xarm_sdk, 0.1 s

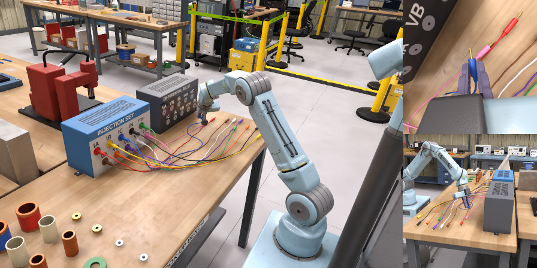R 652 -339 952, 38 -34 -86, -67 -74 0, 11. Camera 37 811 1596, 40 -77 -50, -87 -49 6
arm.set_servo_cartesian([651.8, -339.0, 952.1, -180.0, -30.4, -42.1])
arm.set_gripper_position(135)

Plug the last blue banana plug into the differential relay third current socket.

arm.set_servo_cartesian([662.0, -297.5, 950.1, -180.0, -30.4, -28.6])
arm.set_gripper_position(0)
